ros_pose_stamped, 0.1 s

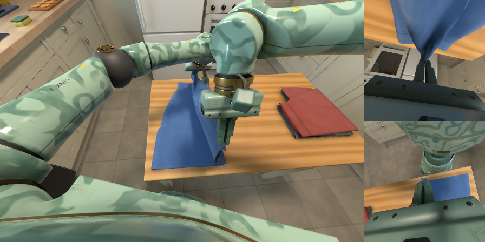R 316 -62 219, -45 -14 -88, -27 96 -1, 5. L 717 60 109, 54 17 -82, -28 96 2, 5. Base. Camera 177 14 498, 52 11 -85, 20 -98 0
right_pose: {position: {x: 0.3162, y: -0.0622, z: 0.2188}, orientation: {x: 0.132, y: -0.961, z: 0.039, w: 0.241}}
right_gripper: {position: 0.0047}
left_pose: {position: {x: 0.7174, y: 0.0595, z: 0.1090}, orientation: {x: -0.133, y: 0.945, z: 0.051, w: 0.294}}
left_gripper: {position: 0.0049}
base: {forward: 0.0000, left: 0.0000, turn_left: 0.000}

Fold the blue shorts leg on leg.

right_pose: {position: {x: 0.3150, y: -0.0575, z: 0.2176}, orientation: {x: 0.132, y: -0.961, z: 0.039, w: 0.242}}
right_gripper: {position: 0.0000}
left_pose: {position: {x: 0.7175, y: 0.0606, z: 0.1081}, orientation: {x: -0.135, y: 0.944, z: 0.045, w: 0.296}}
left_gripper: {position: 0.0043}
base: {forward: -0.0001, left: 0.0001, turn_left: 0.000}
